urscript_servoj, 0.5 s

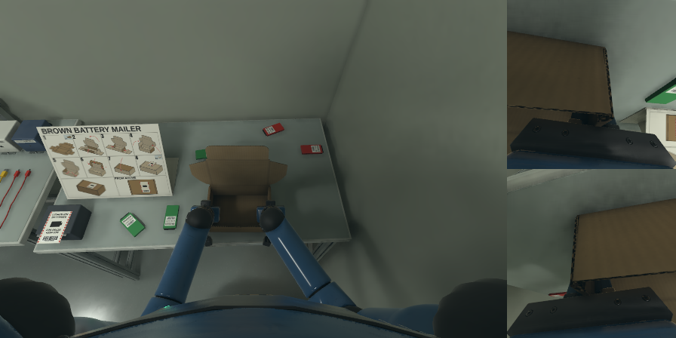R joints -30 -4 88 -20 -58 36, 472 -62 27, 53 -3 -85, -1 100 -4, 15. L joints -12 -10 93 -11 -53 15, 472 170 27, 53 5 -85, 0 100 6, 16. Torso joints 827. Base. Head 0 57. Camera 90 0 900, 54 0 -84, 0 -100 0
servoj([-0.5228, -0.0731, 1.5326, -0.3507, -1.0095, 0.6202]) # right
rq_move(214) # right
servoj([-0.2014, -0.1732, 1.6280, -0.1954, -0.9308, 0.2532]) # left
rq_move(213) # left
set_torso([0.827])
set_base([0.000, 0.000, 0.0000])
set_head([0.0016, 1.0004])

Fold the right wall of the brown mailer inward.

servoj([-0.5584, -0.0402, 1.4495, -0.4457, -1.0270, 0.6783]) # right
rq_move(229) # right
servoj([-0.2472, -0.1497, 1.5589, -0.3125, -0.9181, 0.3338]) # left
rq_move(228) # left
set_torso([0.824])
set_base([0.000, 0.000, -0.0002])
set_head([0.0029, 1.0002])
